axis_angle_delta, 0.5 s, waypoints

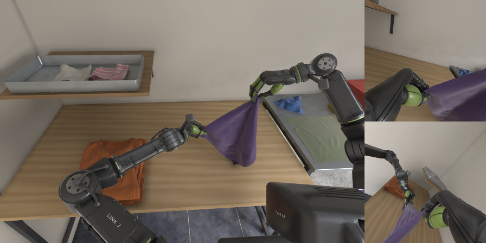R 538 -81 381, 7 39 -92, 17 90 39, 0, tips 13 50 120, 19 56 126, 4 56 126, -13 49 122, -28 52 109. L 556 93 208, 18 -83 -53, -98 -21 0, 0, tips 13 -41 125, 22 -51 126, 2 -49 126, -13 -47 122, -28 -49 109. Base. Camera -49 228 777, 76 -5 -65, -5 -100 1

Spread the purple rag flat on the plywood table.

right position: -2.7 -1.2 -1.5; rotation: -0.92 0.29 -0.27 1.8; gripper: 0.1; thumb: 0.5 1.8 -1.0; index: 0.1 -1.9 -0.8; middle: 0.1 -0.9 -0.4; little: 0.0 0.1 0.0
left position: -3.5 2.3 3.3; rotation: 0.88 0.17 -0.44 12.6; thumb: 0.6 -3.2 -1.6; index: -0.4 2.0 -0.9; middle: 0.3 1.0 -0.5; ring: 0.0 0.0 0.0; little: 0.0 -0.1 0.0
base: 0.0 0.0 0.0
